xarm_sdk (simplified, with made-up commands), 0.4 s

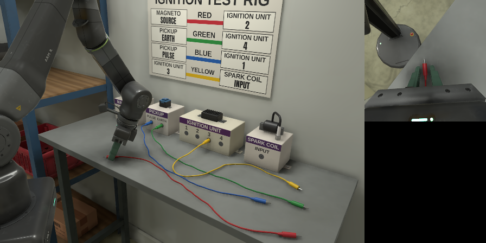R 336 272 15, -40 8 -91, 19 98 0, 24. Camera 312 -665 496, 26 89 -37, 96 -27 2
arm.set_servo_cartesian([336.2, 271.8, 15.0, -180.0, -24.3, 168.8])
arm.set_gripper_position(182)

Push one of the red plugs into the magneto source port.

arm.set_servo_cartesian([335.9, 271.9, 16.4, -180.1, -24.0, 168.4])
arm.set_gripper_position(4)
